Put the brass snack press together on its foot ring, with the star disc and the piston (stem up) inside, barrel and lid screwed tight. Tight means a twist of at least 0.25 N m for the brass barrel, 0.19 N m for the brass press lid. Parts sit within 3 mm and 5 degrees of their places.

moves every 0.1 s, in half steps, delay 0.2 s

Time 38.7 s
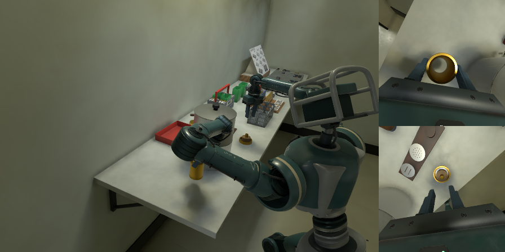C526 R597649604500600500590500543034e660603564 L523663491457590506514500599067e508597425

R500500500 L537500467498472499500
hold
L503500499500498500500
hold
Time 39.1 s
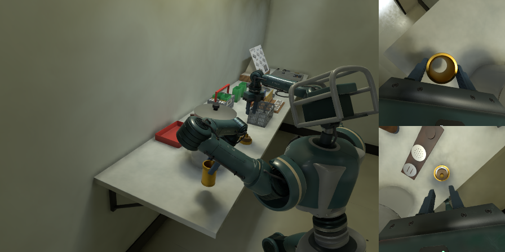C526 R597647604500600500591500542034e659602563 L531663484456590496492500600067e510593429

hold
hold
B500499501
B500497503
B501494505
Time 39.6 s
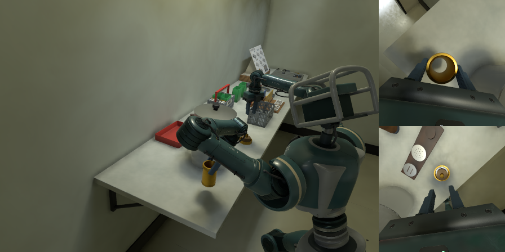C526 R597647604500600500590500543034e659602563 L532663484456590496492500600067e510593429

B501492507
B501489509
B501487512
B502485514
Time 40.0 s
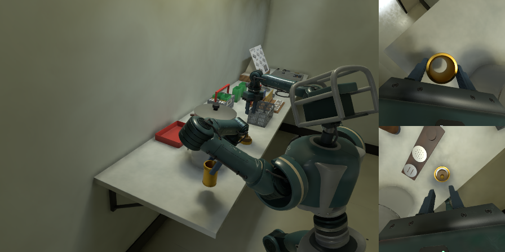C526 R596647606500600500590500544034e659602566 L533663484456590495490500599067e513593429

B502483515
B503480517
B503478519
B503476521
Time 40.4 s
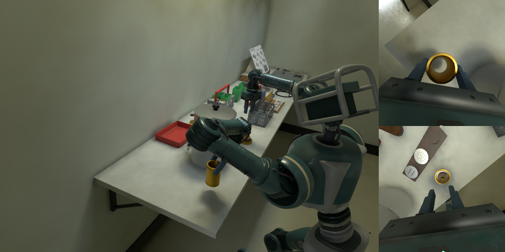C526 R595647609500600500588500548034e659602573 L537663485456590493485500599067e519593429

B503474523
B504473524
B504471526
B504469527
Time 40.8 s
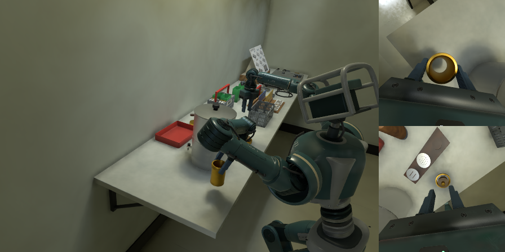C526 R592647614500600500584500554034e659602582 L543663486457590490479500598067e528593429

B504467529
B504466530
B505465531
B505464532
